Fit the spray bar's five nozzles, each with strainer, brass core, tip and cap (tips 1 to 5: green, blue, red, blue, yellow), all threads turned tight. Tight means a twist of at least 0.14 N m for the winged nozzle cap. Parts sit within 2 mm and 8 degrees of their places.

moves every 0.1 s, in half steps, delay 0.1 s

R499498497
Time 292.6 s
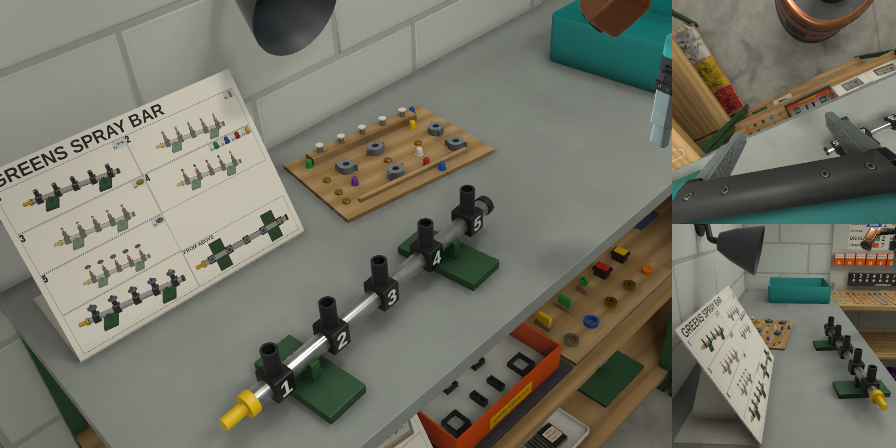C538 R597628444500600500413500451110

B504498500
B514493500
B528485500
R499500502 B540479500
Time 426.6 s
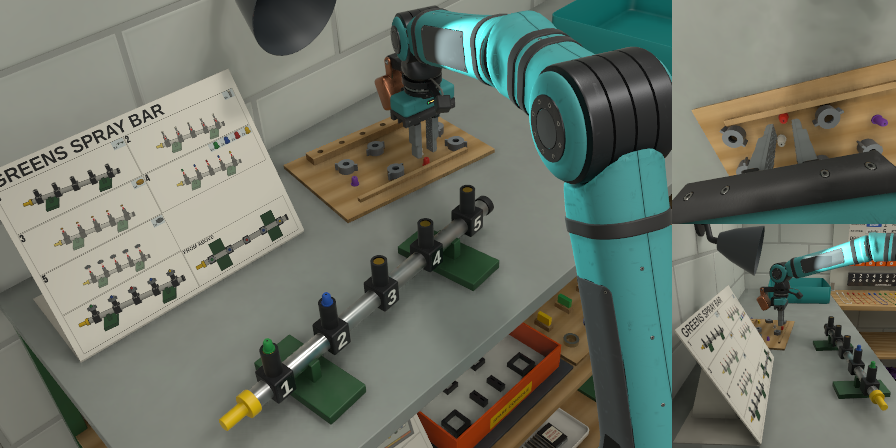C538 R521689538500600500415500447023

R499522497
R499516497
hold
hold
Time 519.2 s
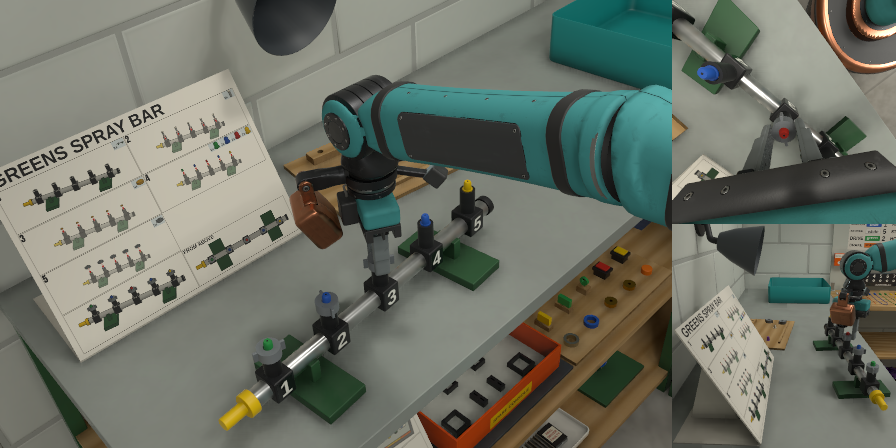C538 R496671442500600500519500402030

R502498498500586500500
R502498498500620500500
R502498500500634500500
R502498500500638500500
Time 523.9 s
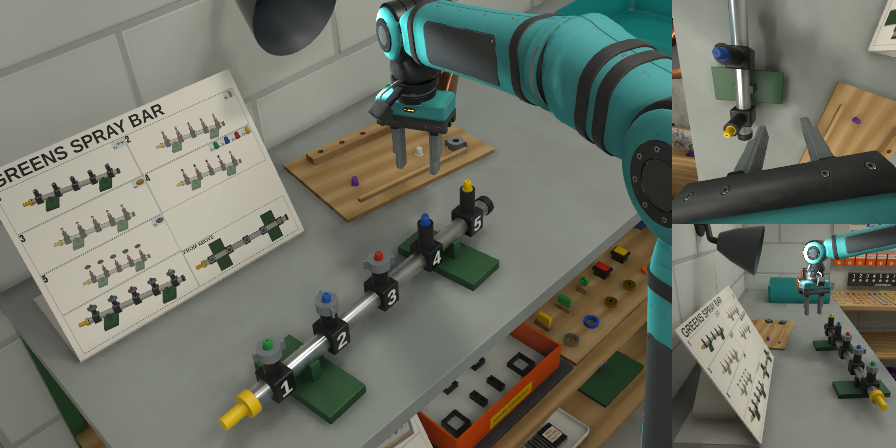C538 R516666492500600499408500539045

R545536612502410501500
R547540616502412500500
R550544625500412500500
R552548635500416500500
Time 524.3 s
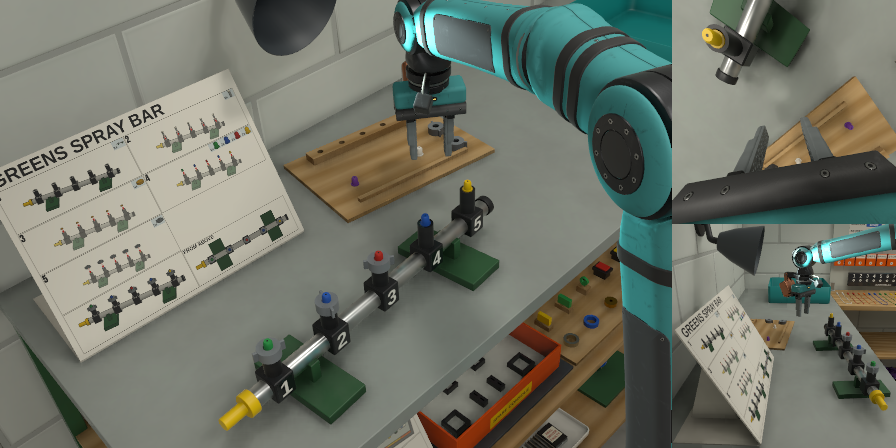C538 R522672510500600500400500491045

R556550641502424500500
R555552641502434501500
R552550630502448501500
R545548614501460498500
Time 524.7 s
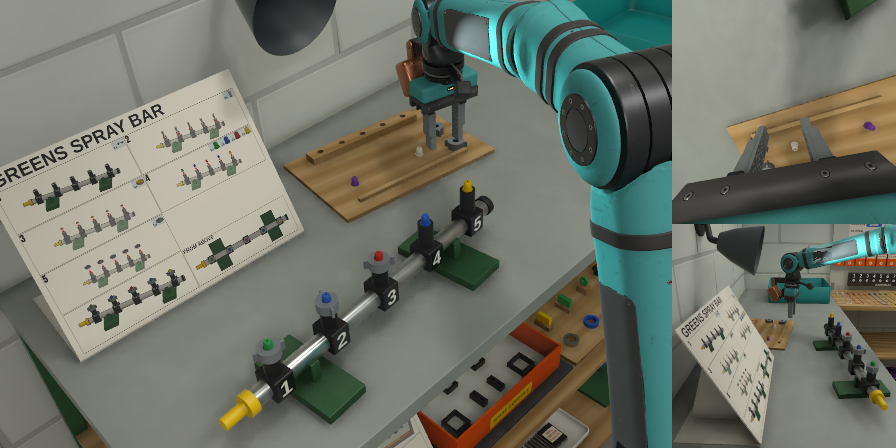C538 R531680532500600500414500450045

R535542587501476498500
R524534558
R513522531
hold
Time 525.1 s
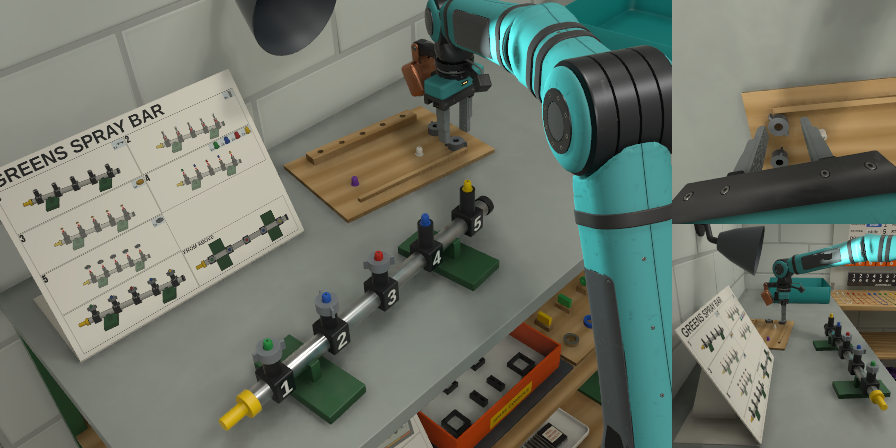C538 R537687549500600500424500435045

hold
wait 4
R497496497
hold
hold
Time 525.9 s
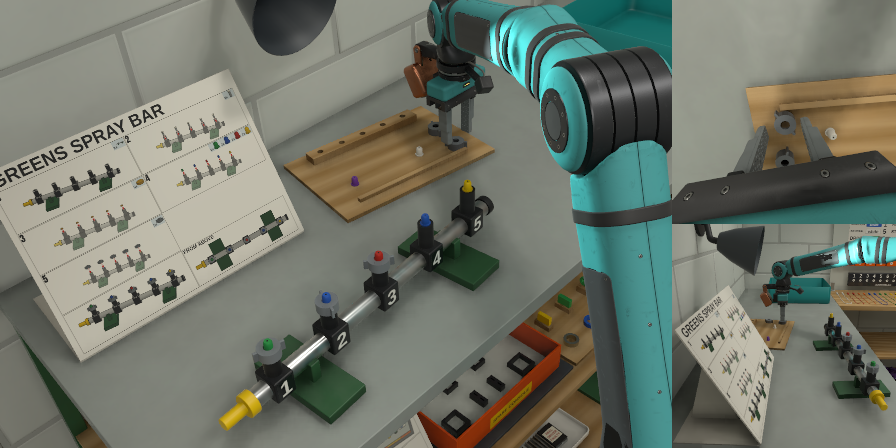C538 R538689550500600500424500435045

hold
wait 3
R498506496
R498514496
R498522496
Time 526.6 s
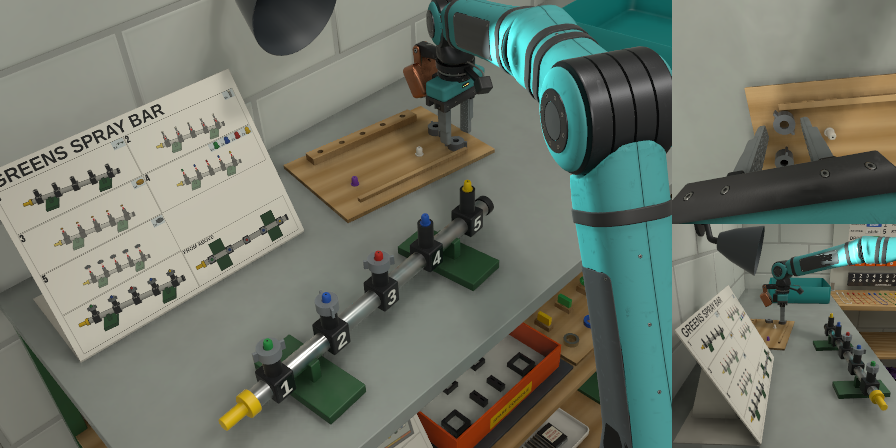C538 R538689550500600500424500435045

R498522496
R500516497
hold
hold
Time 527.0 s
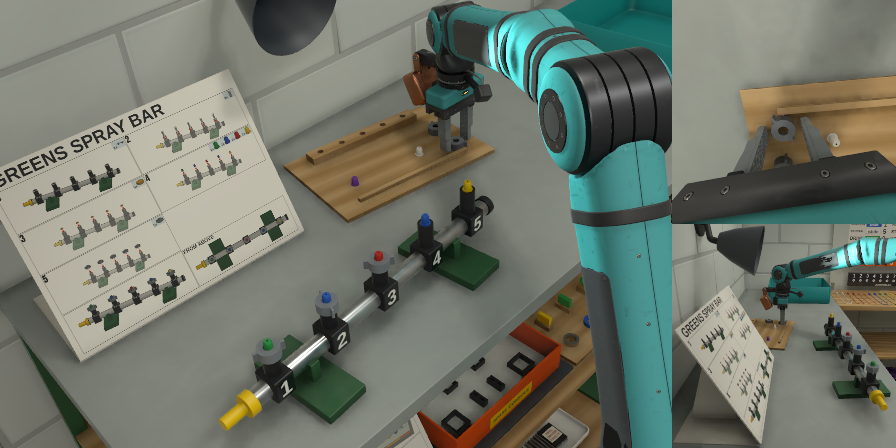C538 R537693550500600500424500435045

R500498497502500501480
hold
hold
hold
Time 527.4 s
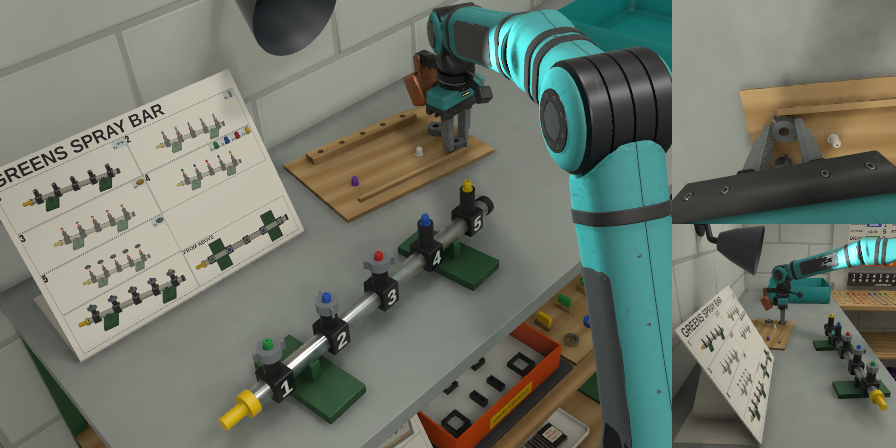C538 R538693550500600500424500435030

R498496499
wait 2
R500476497
R500456494
R497428485500496500500
R492410467500492500500
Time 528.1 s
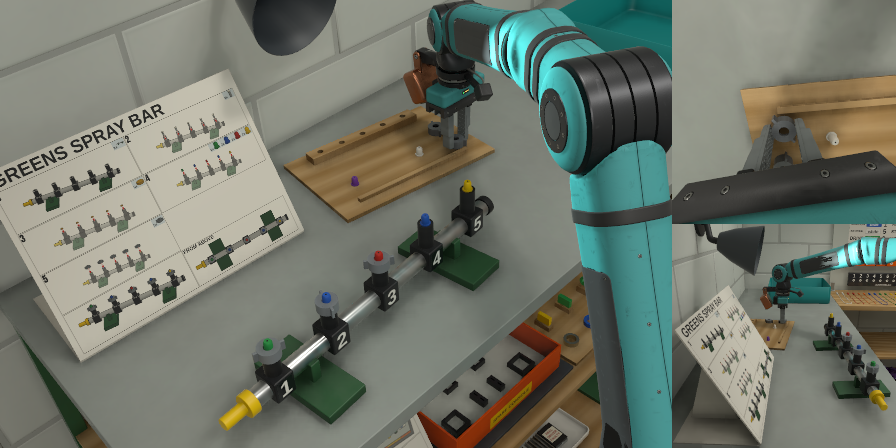C538 R537691550500600500424500435030

R483406433500484500500
R474410400500476500500
R466422371500468500500
R460436355499460499500
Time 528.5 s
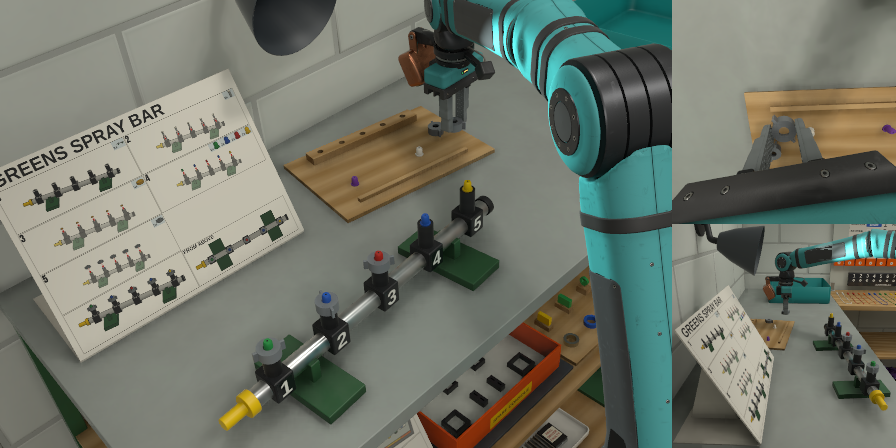C538 R535678542500600500429500430030

R460448346499452499500
R461458343499446498500
R458464340498442501500
R460468339498440501500
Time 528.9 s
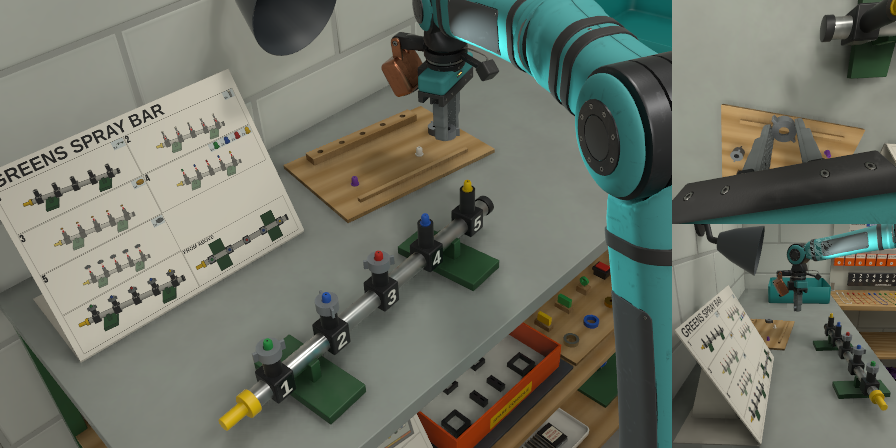C538 R529669519500600501448501415030

R459470339498442501500
R458472338498446501500
R458474339498454501500
R459478341498462500500
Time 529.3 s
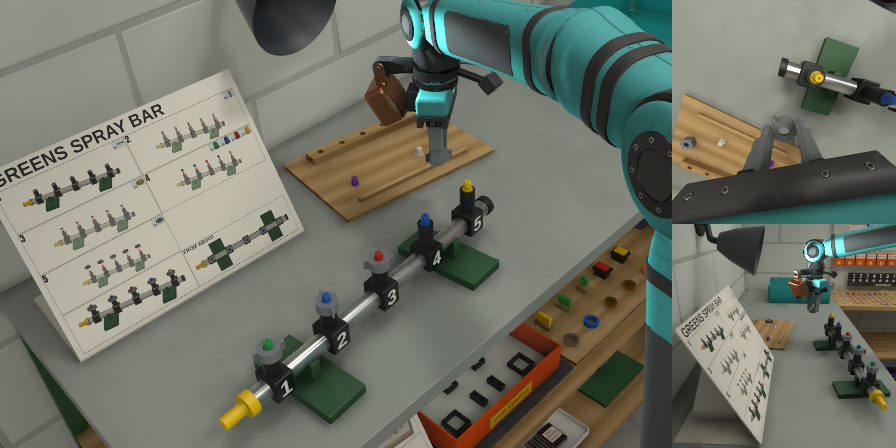C538 R523664494500600500477500403030

R463482352500470500500
R467488369500478500500
R475498400
R483506429
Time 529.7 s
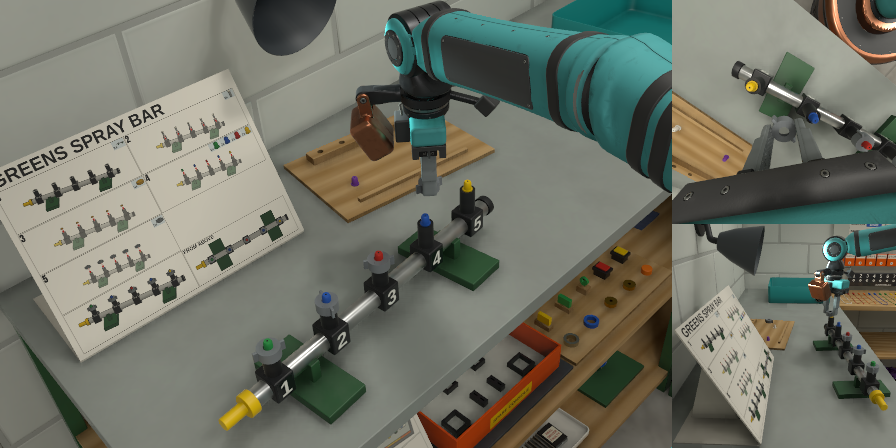C538 R517661470500600501496501400030

R491508460
hold
hold
hold
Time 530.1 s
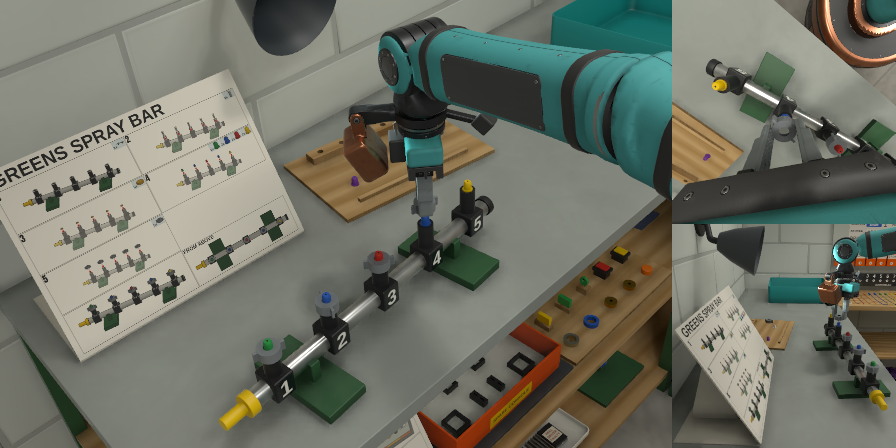C538 R514662461500600500499500400030

hold
hold
hold
hold
R502498500
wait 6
R500500498
R500506496
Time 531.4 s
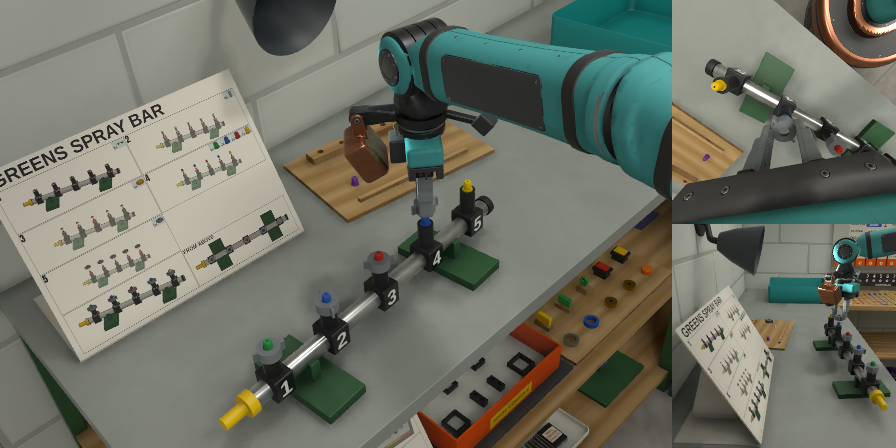C538 R515662461500600500498500400030

R500510496
R500512496
R500512498
R500514498
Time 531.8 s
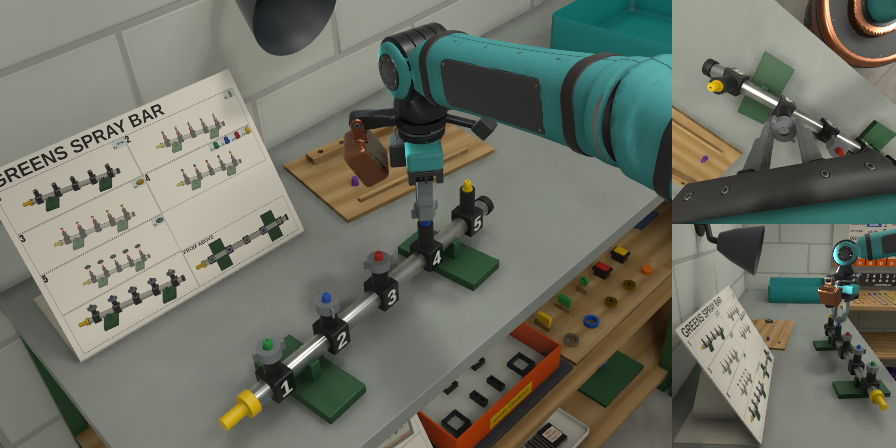C538 R514664461500600500498500400030

R502514498
R502514498
R502512498
R500512498
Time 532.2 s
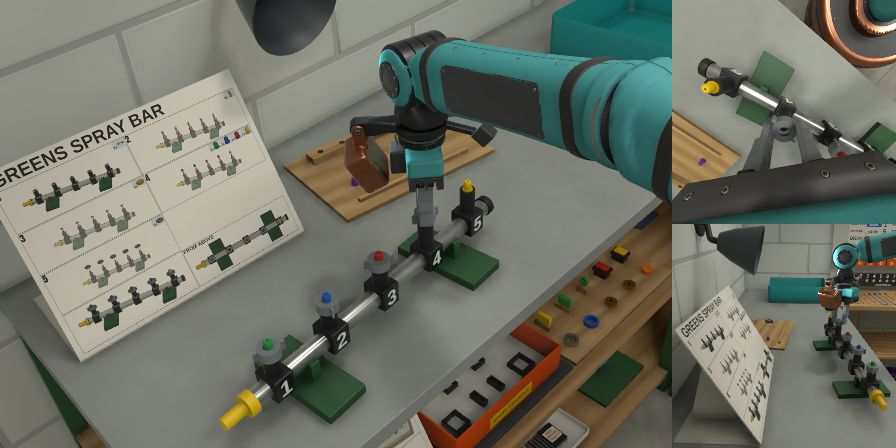C538 R514667461500600500498500400030

R500512498
R500514498
R500514500
R500514500
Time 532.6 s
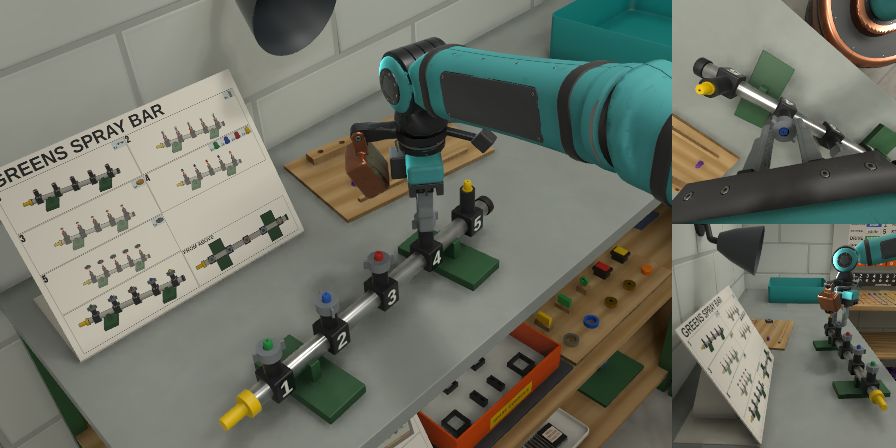C538 R514669461500600500498500400030

R502510498
hold
R500498498
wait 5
R500498498500542500500
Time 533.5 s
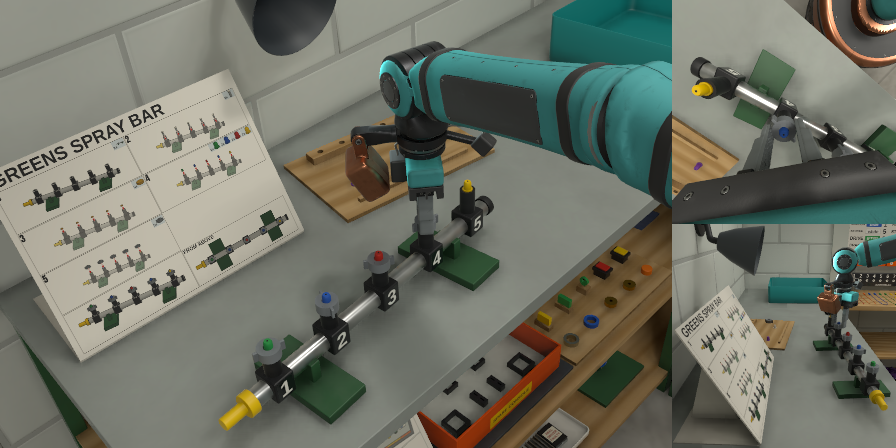C538 R514670461500600500498500400030

R500498498500586500500
R500498498500622500500
R502498498500636500500
R501498497500640500500
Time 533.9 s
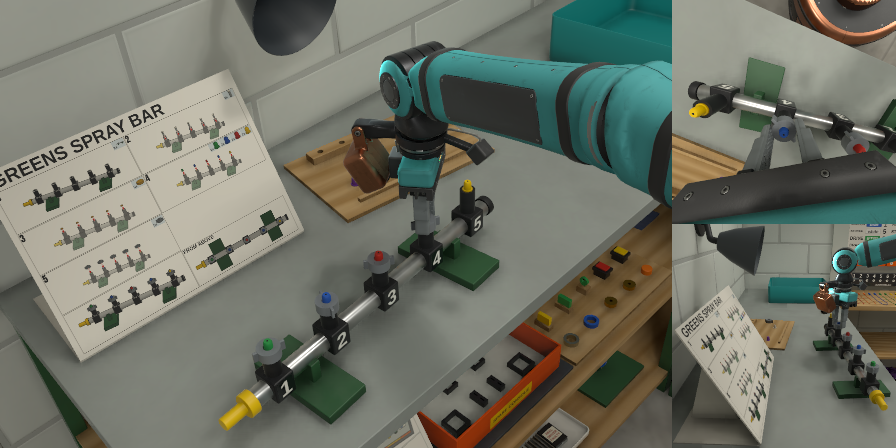C538 R514670461500600500464500407030

R501498497500642500500
R500498497500644500500
R501498498500644500500
R501498498500644500500
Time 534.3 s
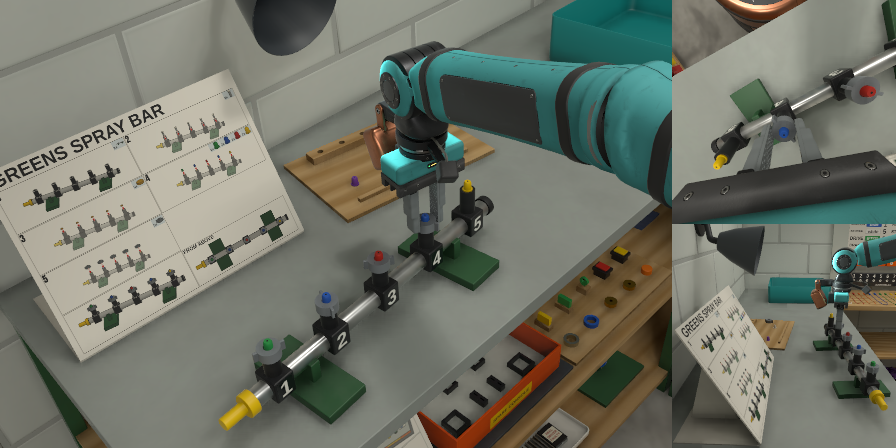C538 R514670461500600500409500458030

R500498498500642500500
R500498498500642500500
R500498498500642500500
R501498497500642500500
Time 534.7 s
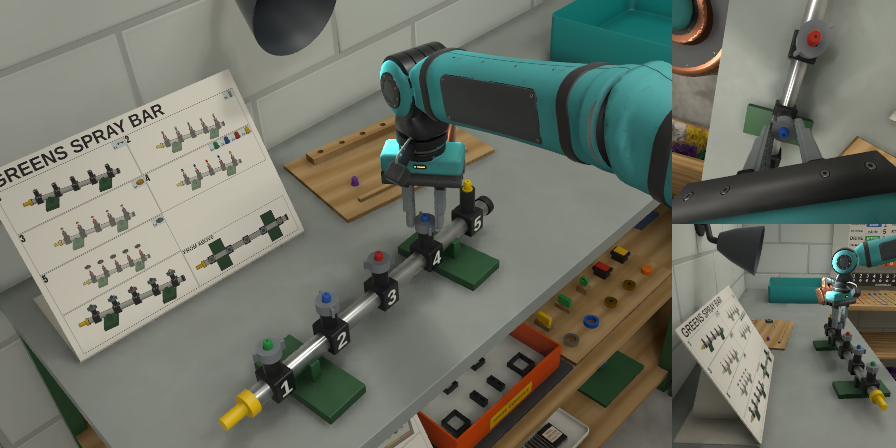C538 R514670461500600500406500535030

R501498497500642500500
R500498497500644500500
R501498498500636500500
R501498498500600500500
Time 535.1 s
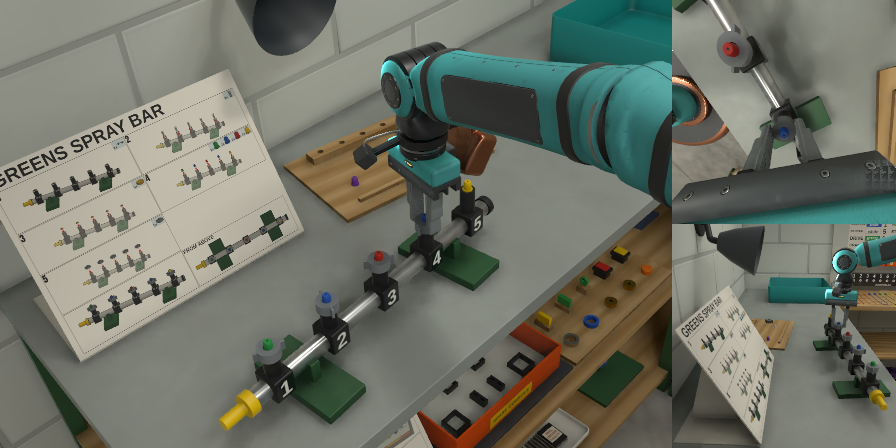C538 R514670461500600500458500591030

hold
hold
R500498498500508500500
hold
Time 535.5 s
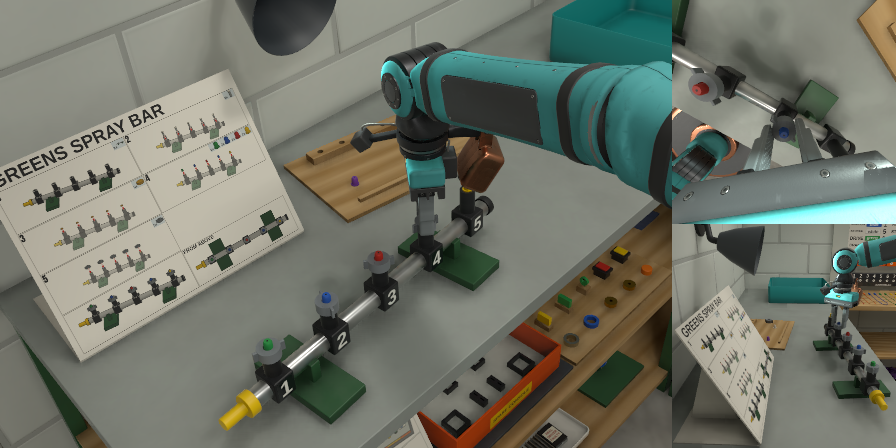C538 R514670461500600500500500600030

hold
hold
R500498498500500500520
hold
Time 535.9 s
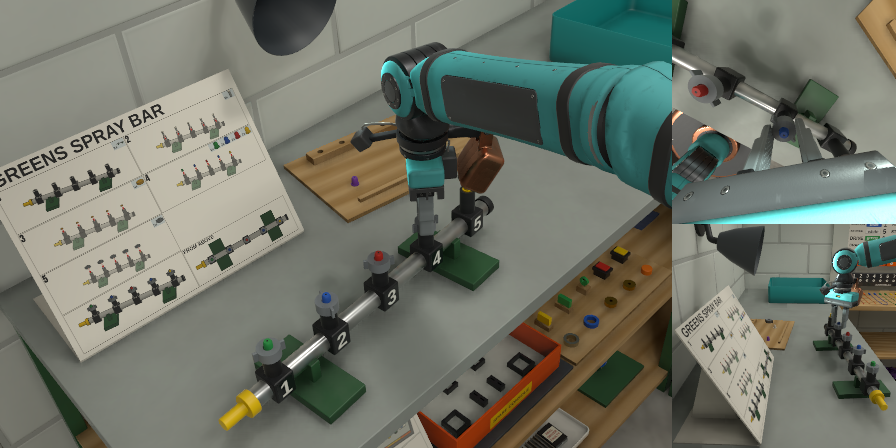C538 R514670461500600500501500600030

hold
hold
R502498498500492500500
R502498498500456500500
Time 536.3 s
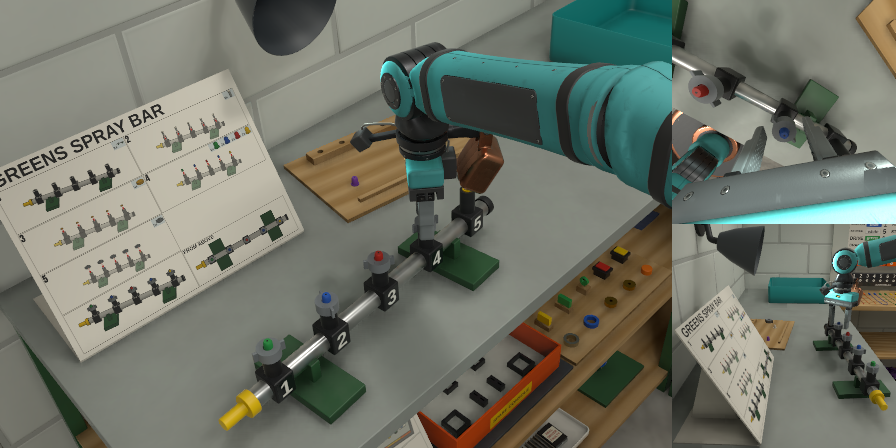C538 R514670461500600500501500600050

R502498498500414500500
R500498498500382500500
R500498498500366500500
R501498498500360500500
